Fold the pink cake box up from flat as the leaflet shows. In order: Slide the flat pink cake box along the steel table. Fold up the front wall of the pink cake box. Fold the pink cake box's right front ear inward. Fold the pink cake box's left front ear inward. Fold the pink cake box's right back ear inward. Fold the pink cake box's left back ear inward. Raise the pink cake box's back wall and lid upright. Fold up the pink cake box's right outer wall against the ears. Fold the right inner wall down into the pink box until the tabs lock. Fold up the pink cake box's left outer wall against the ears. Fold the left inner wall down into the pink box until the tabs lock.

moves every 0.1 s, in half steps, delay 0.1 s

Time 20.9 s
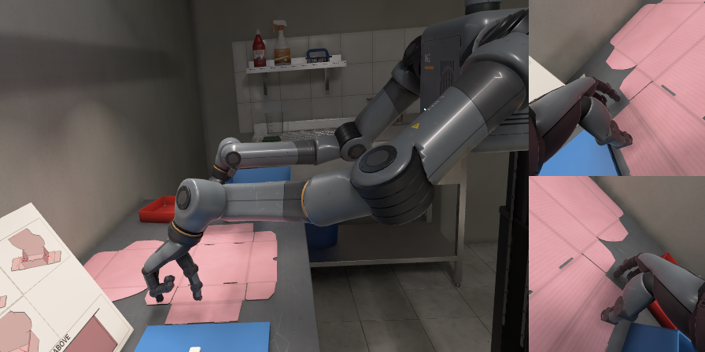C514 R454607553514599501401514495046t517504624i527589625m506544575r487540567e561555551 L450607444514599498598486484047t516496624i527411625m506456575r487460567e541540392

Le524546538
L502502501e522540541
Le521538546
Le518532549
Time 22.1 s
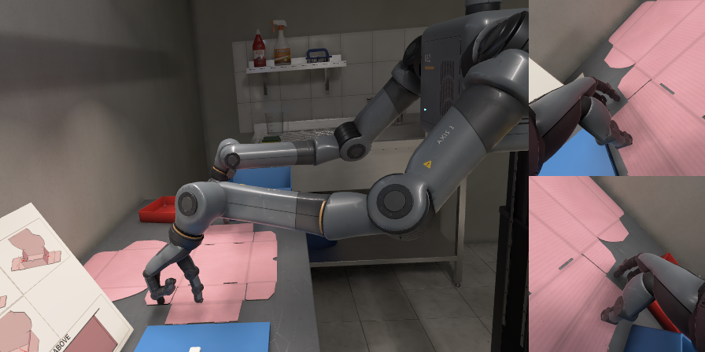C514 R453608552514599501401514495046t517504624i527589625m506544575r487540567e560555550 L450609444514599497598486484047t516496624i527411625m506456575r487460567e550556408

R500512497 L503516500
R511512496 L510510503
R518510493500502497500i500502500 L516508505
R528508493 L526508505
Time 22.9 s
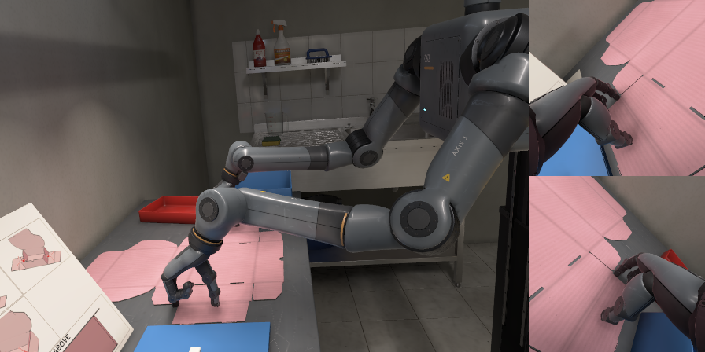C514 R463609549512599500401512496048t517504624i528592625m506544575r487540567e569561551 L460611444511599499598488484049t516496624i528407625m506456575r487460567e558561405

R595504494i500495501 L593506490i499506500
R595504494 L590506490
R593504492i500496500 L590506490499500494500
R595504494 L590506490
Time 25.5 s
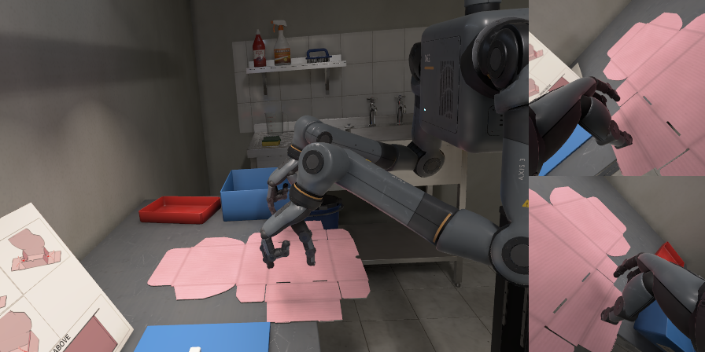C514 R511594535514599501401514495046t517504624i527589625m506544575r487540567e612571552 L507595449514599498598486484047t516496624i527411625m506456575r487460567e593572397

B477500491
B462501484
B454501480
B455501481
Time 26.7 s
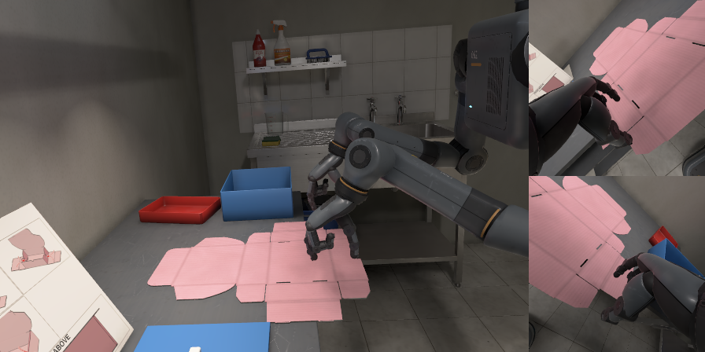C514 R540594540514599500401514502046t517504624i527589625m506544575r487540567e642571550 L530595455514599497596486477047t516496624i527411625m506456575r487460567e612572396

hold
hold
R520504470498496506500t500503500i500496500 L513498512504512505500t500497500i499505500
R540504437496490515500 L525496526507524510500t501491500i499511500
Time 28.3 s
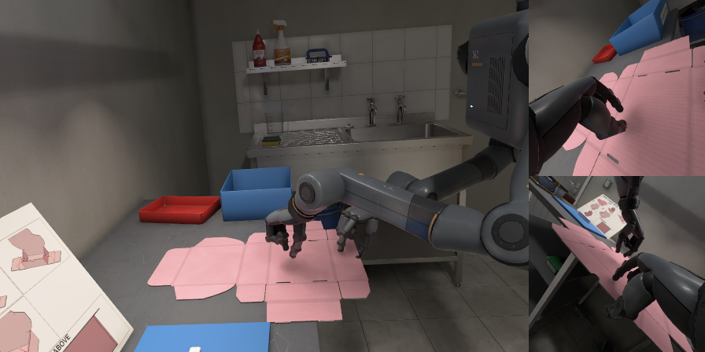C514 R548614501457588481419453465034t517511624i527580625m506544575r487540567e671564544 L507604484492599515562516423005t517470623i525441623m506456574r487460566e591567398

L488530519509528512500
L497524510510526510500
L500520503506516505500
L504520495t500502501
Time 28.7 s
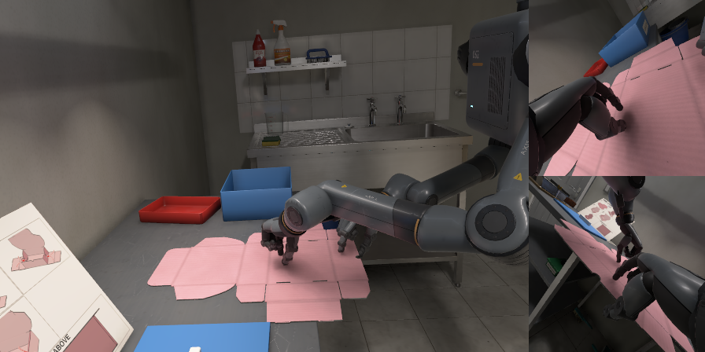C514 R548614501456588481420452465035t517511624i527581625m506544575r487540567e671564545 L504610488489597523544525414009t516471623i525436625m506457575r487459567e585563398

L505524494500500500500
R499500502 L505530494
L504530495t501505502
Lt501508502
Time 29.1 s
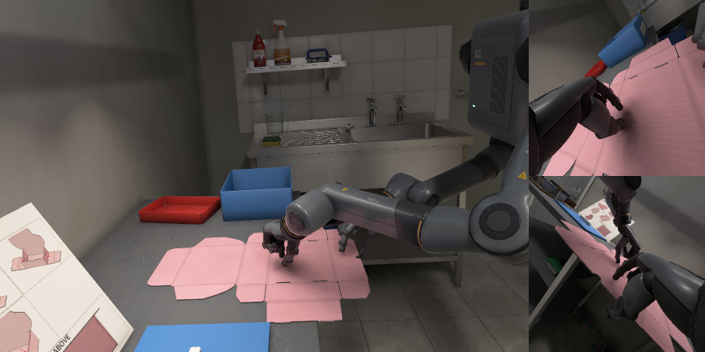C514 R548613501456587481420452465035t517511624i527581625m506544575r487540567e670564545 L505611487487596523543527414004t516466622i525435625m506457575r487459567e585563397

Lt501510503
Lt501512503
Lt501513503
Lt501514503
R493502502 Lt501515503
Lt501516503
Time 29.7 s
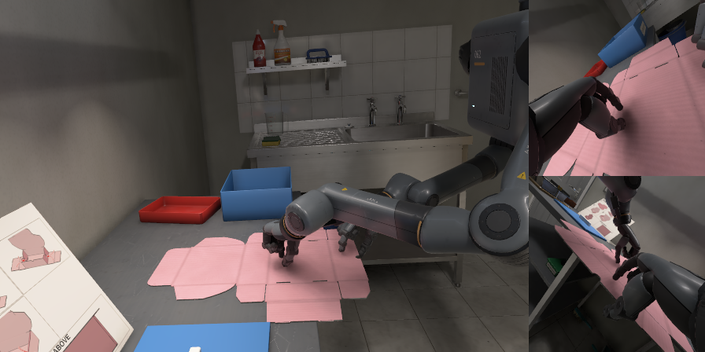C514 R548613501456587481420452465035t517511624i527581625m506544575r487540567e670564545 L505611487488596523543527414005t517467622i525435625m506457575r487459567e584563396

R493502502 Lt500516503
Lt500517503
Lt500518503
hold
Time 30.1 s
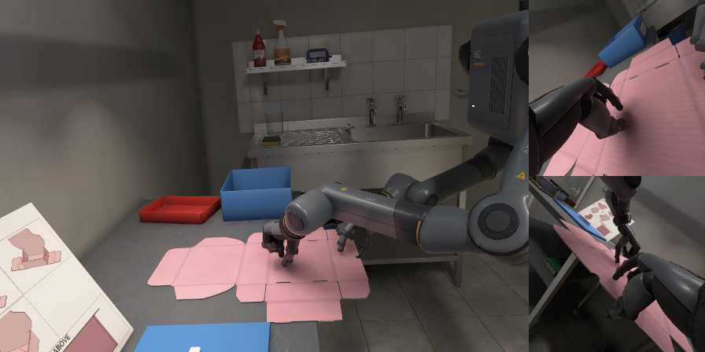C514 R548613501456587481420452465035t517511624i527581625m506544575r487540567e670564545 L505611487487596524543527414006t517469623i525435625m506457575r487459567e584563397

L504532495t501519503
L505536494t501519503
R484502501 L506538492t501520503
R460500500
R452490501502500494500 L505538494t501522503
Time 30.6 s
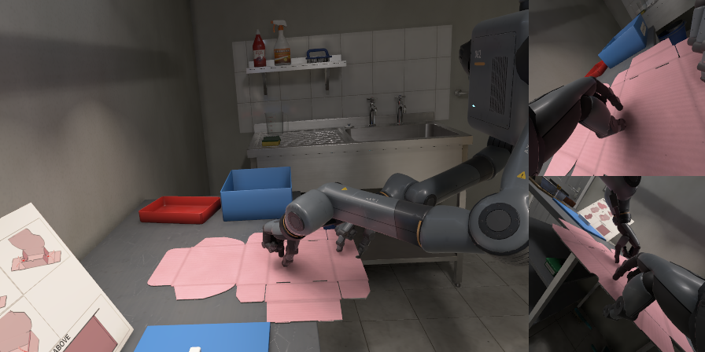C514 R546613501456588481420452465035t517511624i527581625m506544575r487540567e669564546 L505611487487596524543527414006t517468623i525435625m506457575r487459567e584563397

R470468500504502488500 Lt501523502
R478448499506504485500t498506500 Lt501524502
R473444500508506483500t498509500 Lt501525502
R464448501506506485500t498510500 Lt501526502
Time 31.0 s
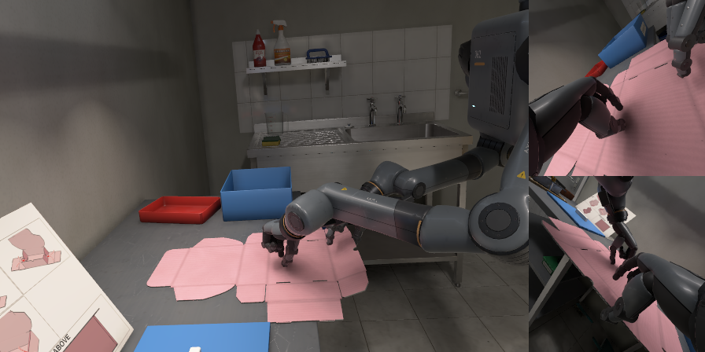C514 R541606502463592485415461465041t518505623i527581625m506544575r487540567e663567547 L504611487487596524543527414006t517468623i525435625m506457575r487459567e584563396

R457454500505506486500t499510500
R449462502504506488500t499510500 Lt501527502
R443472502502506487500 Lt501527503
R439484502504506488500t500509500 Lt501528503
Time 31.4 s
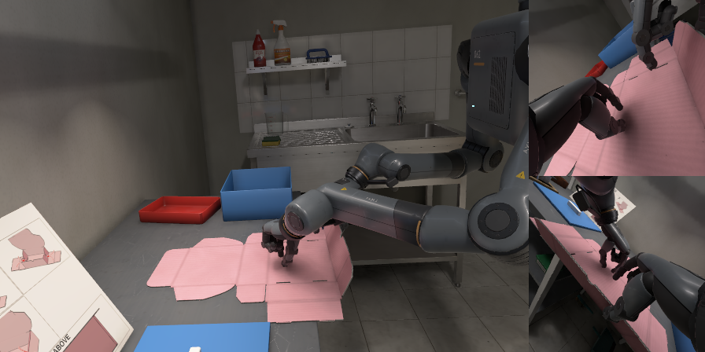C514 R533598502472595490410470468038t516509624i527581625m506544575r487540567e651570548 L504611487487596524543527414007t517470622i525435625m506457575r487459567e584563397

R439494502503506490500t500510500
R443508502502504491500 Lt502529502
R459526502501504496500t500511499
R474536501 Lt502530501
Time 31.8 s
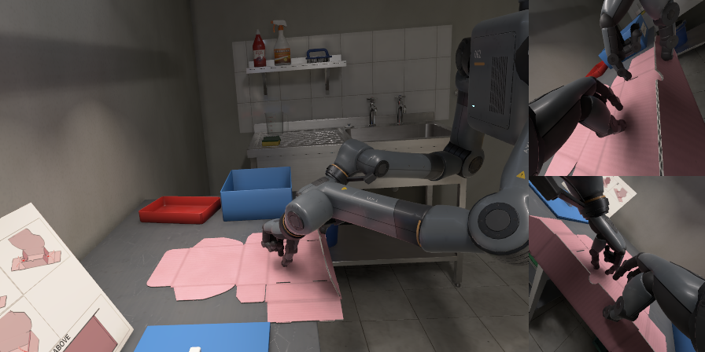C514 R522599503479597493407478470036t516510624i527581625m506544575r487540567e637572547 L504610488487596524543527414008t517470624i525435625m506457575r487459567e584563397

R486534502502502501500
R490526500
R493524500t502504500 Lt502531500
R493510500498494499500t502502501
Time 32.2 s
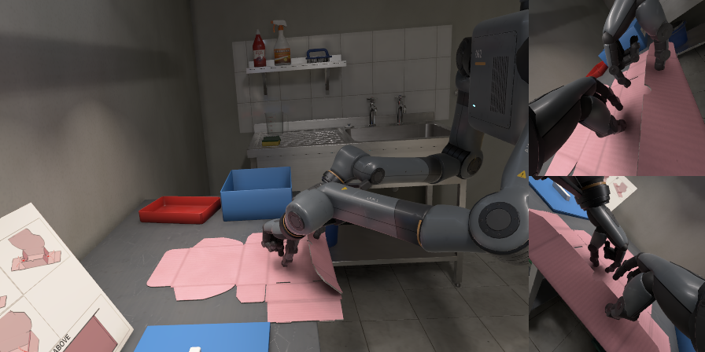C514 R520602503478597494407477472031t515515623i527581625m506544575r487540567e635572545 L504610488486596524543528414008t516470624i525435625m506457575r487459567e584563397

R496482499500484497500
R502452504501474498500t502501501 Lt503530501
R516432515500470500500t501501500
R533434530498470499500 L509540492
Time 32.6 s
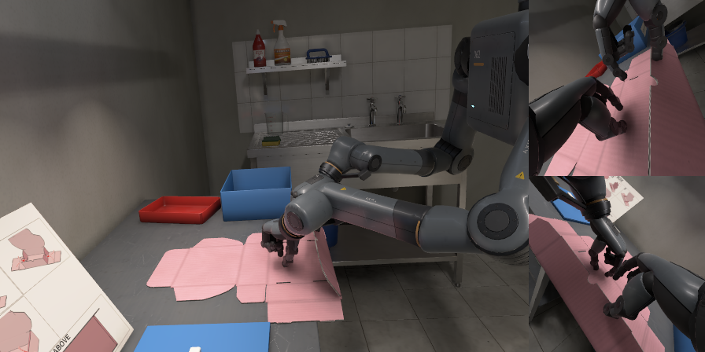C514 R521595504481598492411479459032t518514624i527581625m506544575r487540567e632570552 L504610488487596524543527414010t518472622i525435625m506457575r487459567e584563397

R550454543500470497500t500499500 L509540492t502528501
R562478551501470496500t499497500 Lt501528502
R565494556502470497500t499496500
R563508560500474500500e565446556 Lt501527502
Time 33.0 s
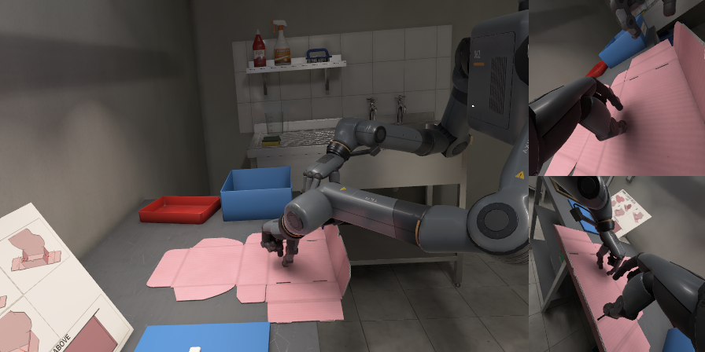C514 R534587513485598489422481440033t518513624i527581625m506544575r487540567e637561568 L504610488487596524543527414011t518473623i525435625m506457575r487459567e584563397

R559524562495478504500e574448541
R546542555488484509500e571456526
R526562539485490514500e554474508 Lt501526502
R500564523482494517500e526496495
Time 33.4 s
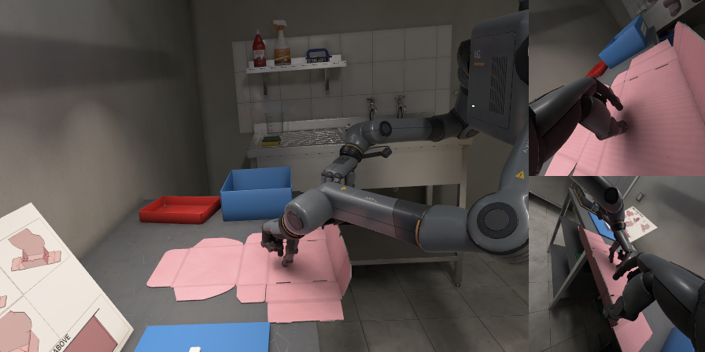C514 R545593525481596481433473431035t517511624i527581625m506544575r487540567e653550578 L504610488487596524543527414010t517473623i525435625m506457575r487459567e584563397

R471544506480496520500 Lt501525502
R461522498484498515500
R474510498
R491504498497500500500 Lt501525501
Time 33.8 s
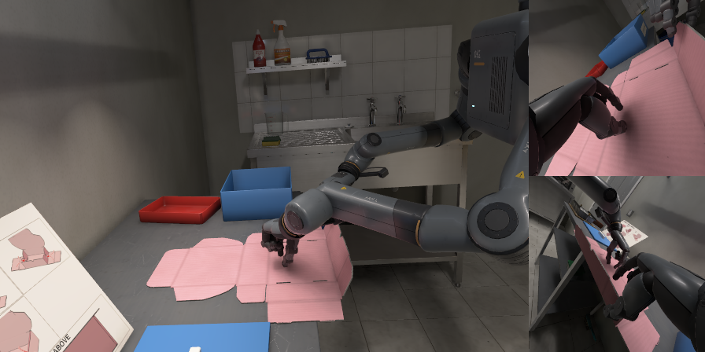C514 R540601526470590468438456434035t517511624i527581625m506544575r487540567e654552576 L504610488487596524543527414010t517472623i525435625m506457575r487459567e584563397

Lt501524501
R497500500500500500500
hold
R496502499 L506540492
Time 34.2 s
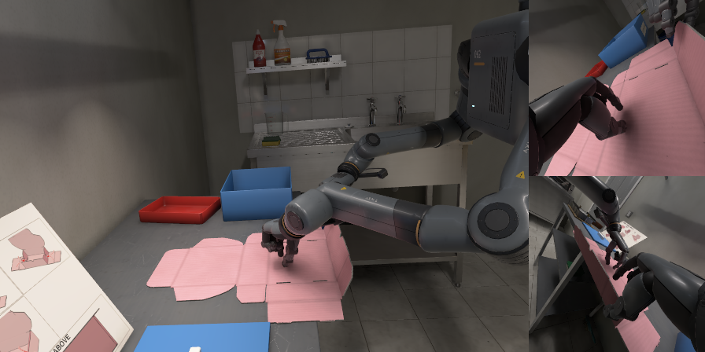C514 R540601526470590468439456435035t517511624i527581625m506544575r487540567e653552576 L504611487487596524543527414010t517472623i525435625m506457575r487459567e584563397

L505540494
R485500504501496498500 L502540494t501524502
R461494508504490498500
R442488507505486496500
R438486493505484494500
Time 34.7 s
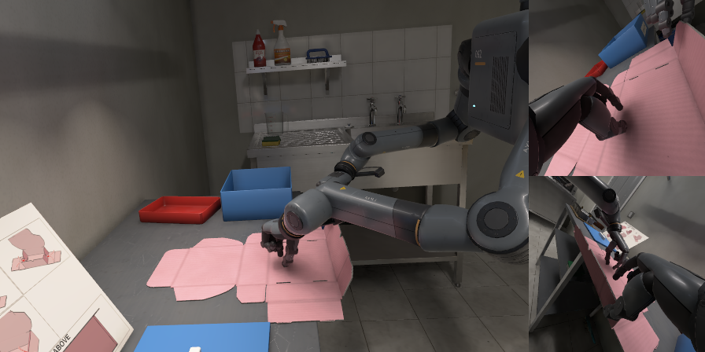C514 R538600527471590468441457432035t517511624i527581625m506544575r487540567e649552577 L504610488487596524543527414010t518472623i525435625m506457575r487459567e584563397

R441486478506482495500 L505540494t500522502
R448488463508478493500t499501500
R456494452508476493500
R466498445509476494500t499502500 Lt499521503
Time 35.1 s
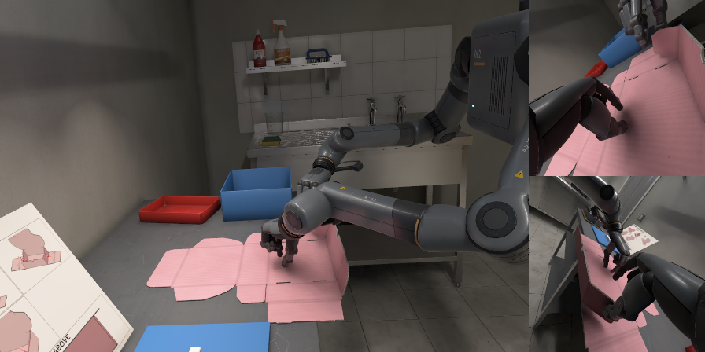C514 R526597523480593469450463422037t517509624i527581625m506544575r487540567e632553578 L504610488487596523543527414011t518473623i525435625m506457575r487459567e584563397

R480504440508480496500t499503500
R490510440504484498500
R502516441502486497500 Lt498520502
R514520445502486497500t500503500
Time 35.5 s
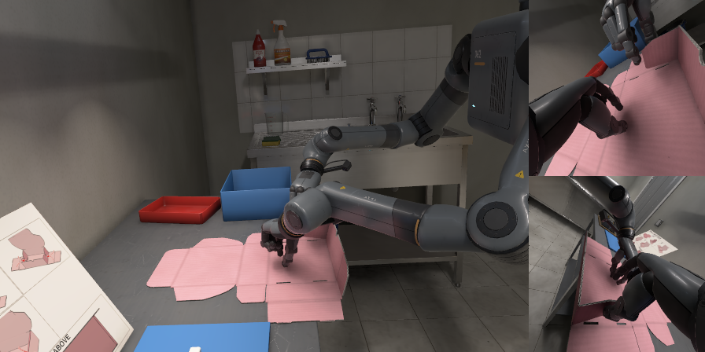C514 R523597510487595472462469413036t516510624i527581625m506544575r487540567e619554575 L504610488487596524543527414010t518472624i525435625m506457575r487459567e584563397

R523522452504486498500
R532526461504486498500
R520520480503490500500
R488500506498502499500t501501500 Lt498520501
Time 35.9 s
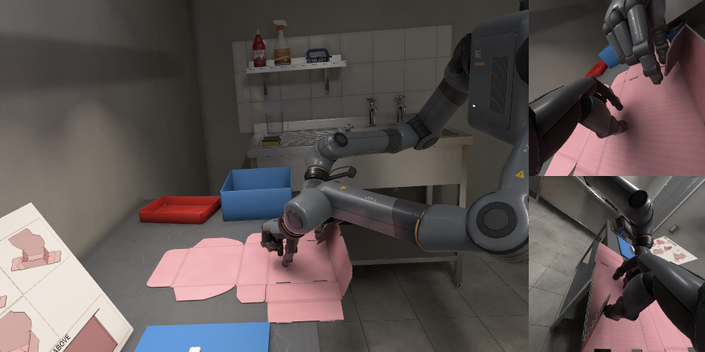C514 R529601500491596474471472408034t516512624i527581625m506544575r487540567e617556572 L504610488487596524543527414010t517472624i525435625m506457575r487459567e584563397

R464486528496510499500
R460484540494514501500
R470488537497512500500t501499499
R484496521t501498500
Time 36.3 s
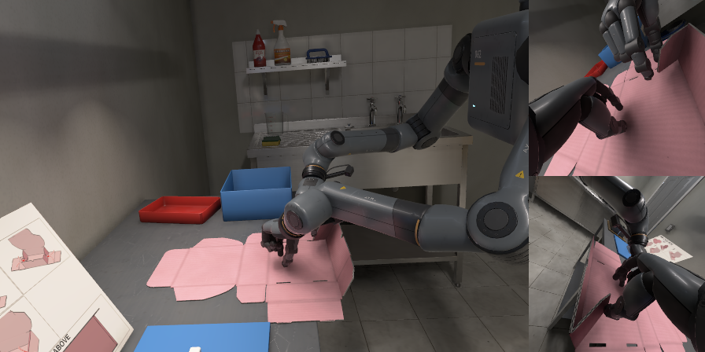C514 R525599504489595472467470411033t516513624i527581625m506544575r487540567e617555573 L504610488488596524543527414010t517472623i525435625m506457575r487459567e584563397

R491502506500502500500t500498500 Lt498519501
hold
hold
hold
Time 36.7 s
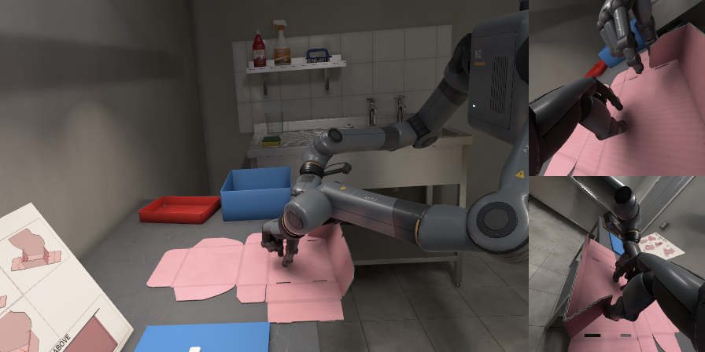C514 R523598507488595472464470412035t517511623i527581625m506544575r487540567e617554573 L504611488488596523543526414010t517472623i525435625m506457575r487459567e584563397

hold
R494504498 Lt498519503
R494506498
hold
hold
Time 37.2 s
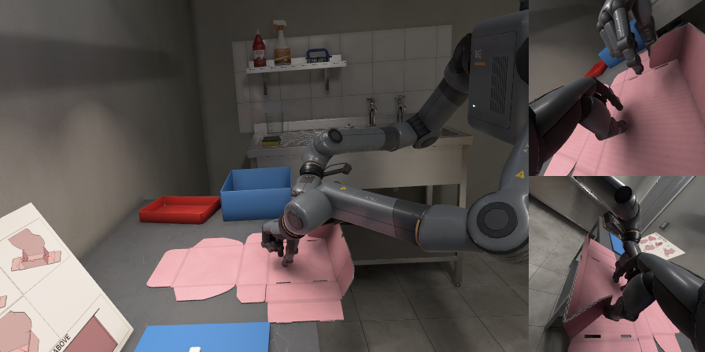C514 R523598506488595472464470412035t516511623i527581625m506544575r487540567e617555573 L504610488488596523543527414010t517472623i525435625m506457575r487459567e584563397

hold
R485484514497506500500t501495500i501505500 L501514496t499527501i501493500
R474464531496512502500t501488500i501511500 L501490498t499534499i501487500
R464458551496514502500t500484500i501515500 L500482500498490499500t500541496i501483500
R456460565496516502500t500487500i501513500 L503480500498480499500t501535493i502482500
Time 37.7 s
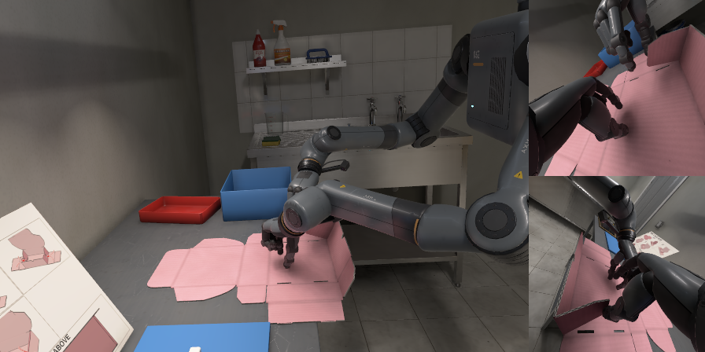C514 R520595510486595471460468414042t517506624i527586625m506544575r487540567e618554575 L504609488489597523543525413028t516487625i526429625m506457575r487459567e584563396

R447476570496516502500 L510472500498476499500t501503499
R437496570496514502500t500498500 L516468499498476499500t501487502
R426510562498514503500 L520478490498476499500t500481504
R418518553498516503500 L524490481498476499500
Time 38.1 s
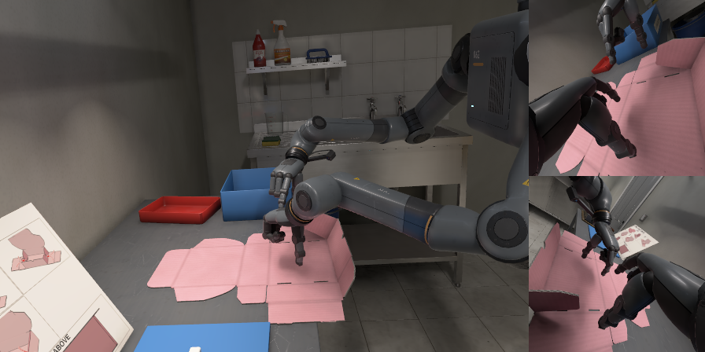C514 R509589524482594470451465420062t517493624i528599625m506544575r487540567e614551576 L506603487487597519557523421058t517508622i527412625m506457575r487459567e590566399

R416528545496516502500 L528496473500476497500
R421536536498516503500 L529498472500478497500
R434548521498516503500 L527500470497478498500
R448558509498514503500 L527504470497476498500
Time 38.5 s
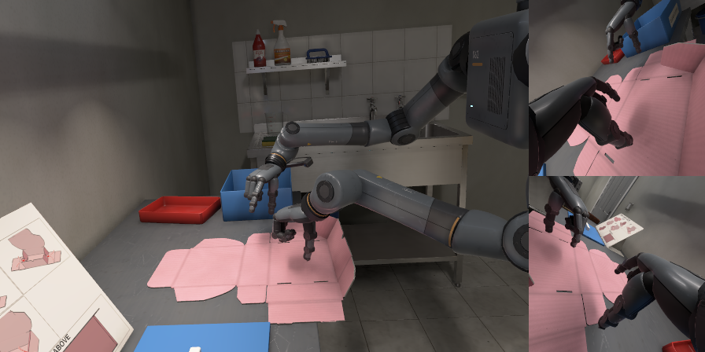C514 R490594535476592470443462427062t517493624i528599625m506544575r487540567e601550570 L512602482485598516571522433047t517497624i527412625m506457575r487459567e601571399

R465550504498514503500 L528508473498476499500
R480534500498514503500 L526514475497478498500
R493518500500510503500 L520522480497478498500
L512528487497476498500
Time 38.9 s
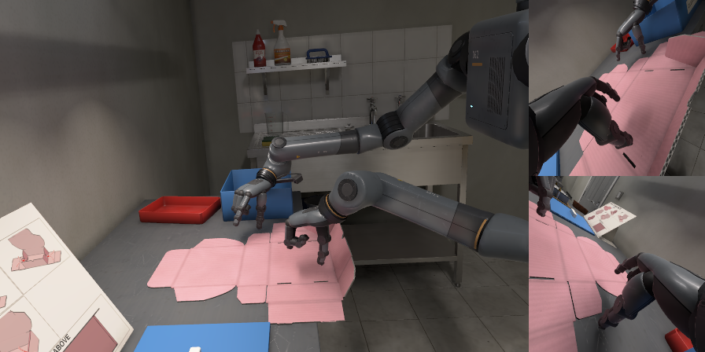C514 R481604536472591470437458435062t517493624i528599625m506544575r487540567e594551562 L517603475484598512582519446047t517497624i527412625m506457575r487459567e612573401

R500502500 L507526490497476498500e523504520
L500520493498478499500e506502505
L496518495500484500500e502502501
L498518496503492500500
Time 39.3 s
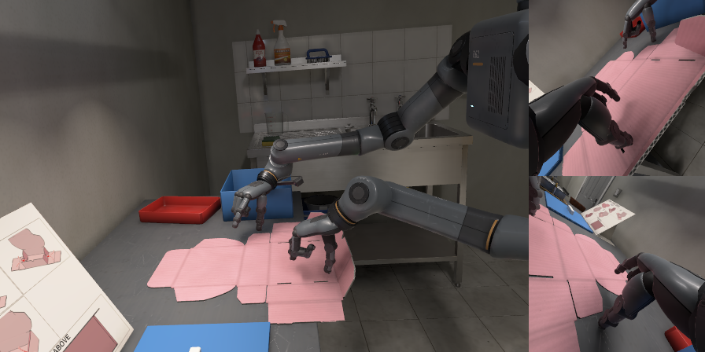C514 R481605536470591471436458436062t517493624i528599625m506544575r487540567e595552562 L519608473484598507591518461047t517497624i527412625m506457575r487459567e617574405

L500516497503496500500
L500518497502496501500e500498493
L501512498502496501500e499498492
L501508498
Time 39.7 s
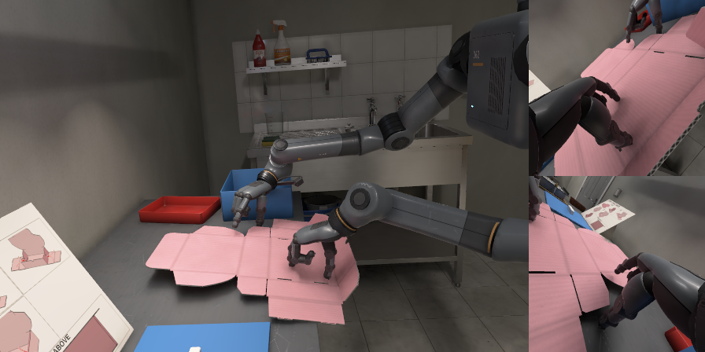C514 R481605536470591471436458436062t517493624i528599625m506544575r487540567e595552562 L519611472484598508592518466047t516497624i527412625m506457575r487459567e618574405

hold
hold
Lt501500499
hold
R500498500 Li500500501
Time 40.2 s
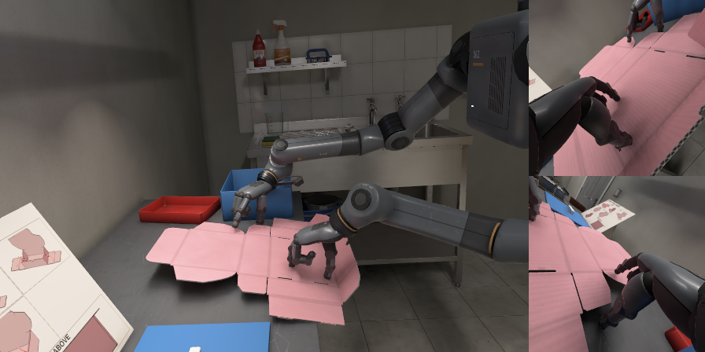C514 R481605536470591471436458436062t517493624i528599625m506544575r487540567e595552562 L519611472483598508593519467047t516497624i527411625m506457575r487459567e618574404

Lt501499500
R500500500
Lt501499501
hold
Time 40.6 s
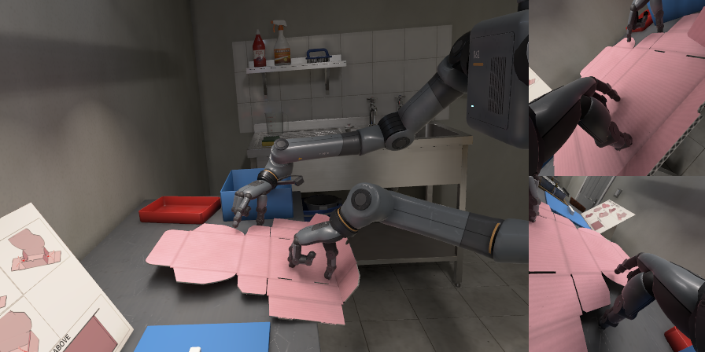C514 R481604536470591471436458436062t517493624i528599625m506544575r487540567e595552562 L519611472483598508593518467047t516497623i527411626m506457575r487459567e618574404

L498500499
hold
R500500500 L499502502i500500499
hold
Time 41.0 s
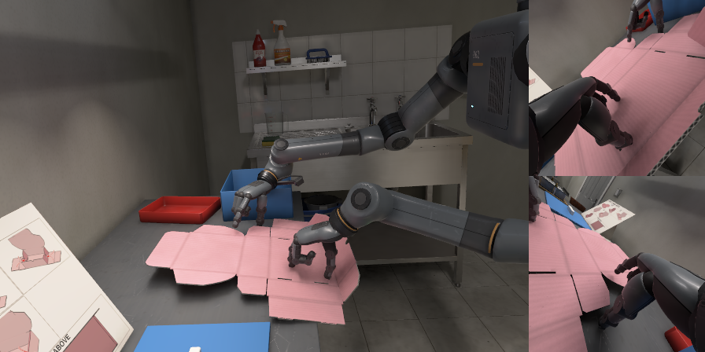C514 R481604536470591471436458436062t517493624i528599625m506544575r487540567e595552562 L519611472484598508593518467047t517497624i527411626m506457575r487459567e618574404

hold
L500500500500500500500
hold
hold
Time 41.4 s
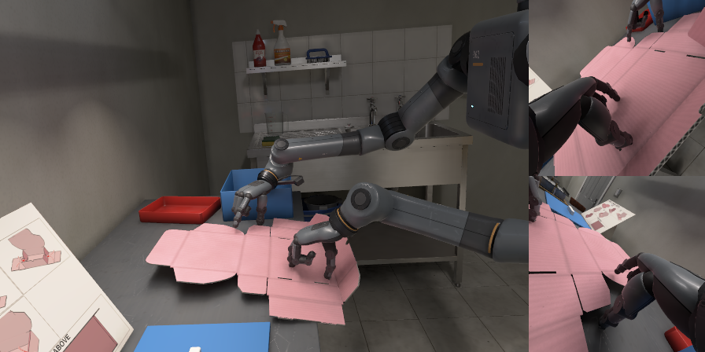C514 R481604536470591471436458436062t517493624i528599625m506544575r487540567e595552562 L519611472484598508593518467046t517496624i527411625m506457575r487459567e618574404

hold
R498500489496502502500t500502500i500498500 Lt500501500i500498500
R496502479495502504500t500507500i499493500 Lt500503500i500497500
R495502476495500504500t500512500i499488500 Lt500504500
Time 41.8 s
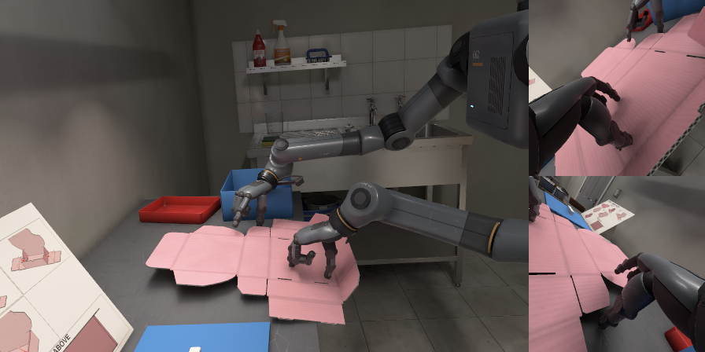C514 R481604535470590470436457436061t517494624i528599625m506544575r487540567e596553562 L519611472484598508593518467047t517497624i527411625m506457575r487459567e618574404

R496500479t500511500i499489500 L498502499500500500500
R498500486499500502500t501496500i499489500 L498502499496502489500t501502500i500499500
Rt501492500i499489500 L497502498492504481500t501501500
Ri499489500 L496498499490504477500t501500500
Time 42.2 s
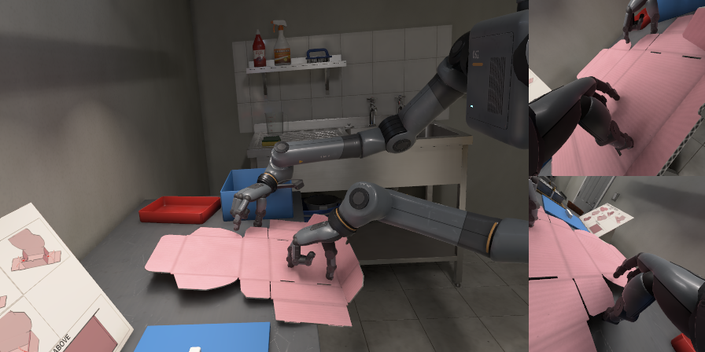C514 R480604531468589468437455437045t516503624i527585625m506544575r487540567e595554560 L519611472487599507593514466052t517501624i528408625m506457575r487459567e616574404

Ri499489500 L497494500488504476500
R503500502502498497500t500505501i500498500 L497492500488504476500t500499500
R509498502505496496500t500520501i499488497m500500497r500500497 L498496499490504477500t499499500e449490504
R507482488505492496500t500501500i500497500m500499500r500500499 L504506498494502485500
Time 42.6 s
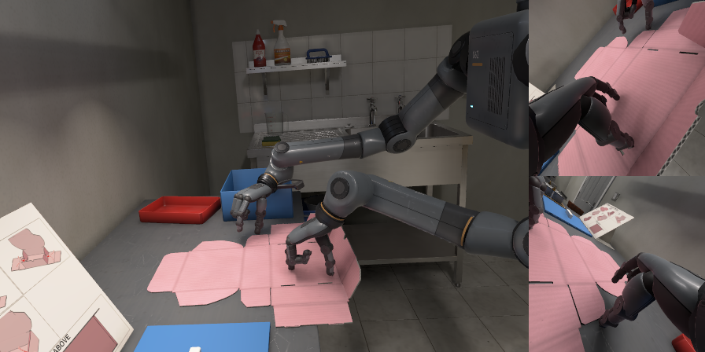C514 R480605531469590468436456437046t517496624i526573625m506544575r487540567e595554560 L519611472505600499593495463052t518501624i528408625m506457575r487459567e607573407

R504470471504488495500t500502499m500500501r500500501 L509520494
R503464460504486495500t500501499r500500502 L511522496
R501470456506488495500t500507499i500501500r500500501 Li500502501
R496480452508490493500t500510500 L504520498i499504501
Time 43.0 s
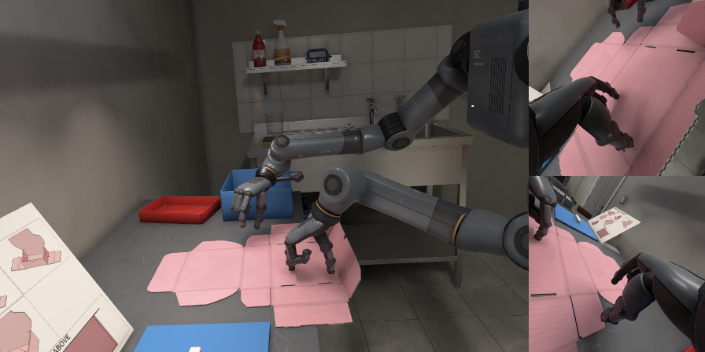C514 R482599526474592469441460430037t517504624i526570625m506544575r487540567e594552562 L520611471509600497592490463054t517500624i528404624m506457575r487459567e604573406

R494490451509492492500t500511500 Li499506502
R497502448508494493500t500512500
R500510447506494495500t500506500i499494499m500500499 Li499506501
R500522450505494496500t501517496i498481494m500500497r500500497
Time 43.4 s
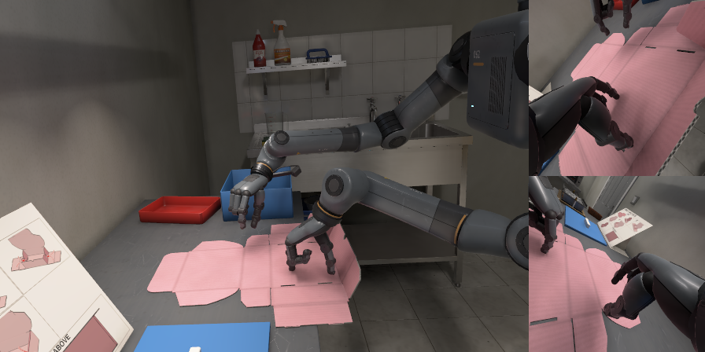C514 R482597515480595474443467424024t517516624i526570625m506544575r487540567e591550560 L520611471508600498592491463053t517500624i528405625m506457575r487459567e604573406

R498532456504496498500t500503500i500501500m500500499r500500499 Li499507501
R499542464502496497500t500501500m500500501r500500501
R499542474r500500502 Li499508501
R498510496r500500501
